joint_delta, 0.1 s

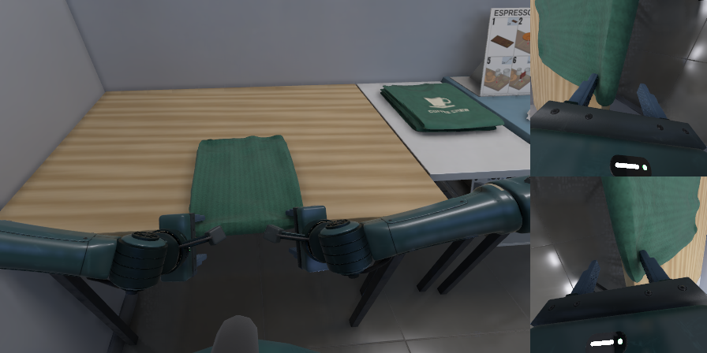R joints 79 41 -112 125 -162 66 13, 448 -99 -6, 67 19 -72, 73 2 68, 71. L joints 84 41 -118 125 -162 63 17, 449 102 -6, 66 -20 -72, -74 0 -67, 71. Torso joints 348. Base. Head -5 42. Camera 112 -7 463, 74 -7 -67, -9 -100 0

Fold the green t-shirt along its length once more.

R504501502499509497495495 L504500502500509499496495
